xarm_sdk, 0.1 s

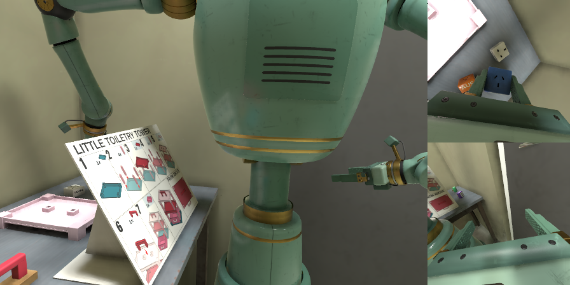R 146 -257 141, 71 65 -28, 68 -73 3, 110. L 207 577 127, 27 32 -91, 85 37 38, 48. Base. Camera -631 124 346, 99 3 -16, 4 -100 4
right.set_servo_cartesian([145.9, -257.0, 140.5, 174.3, -73.7, 48.6])
right.set_gripper_position(850)
left.set_servo_cartesian([207.0, 576.6, 126.5, 157.2, -9.6, 117.6])
left.set_gripper_position(370)
base.move(0.0, 0.0, 0.0)

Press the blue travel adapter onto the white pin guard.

right.set_servo_cartesian([145.9, -257.2, 140.7, 174.3, -73.7, 48.6])
left.set_servo_cartesian([206.8, 578.1, 122.0, 158.5, -16.5, 111.3])
left.set_gripper_position(293)
base.move(0.1, 0.0, 0.0)
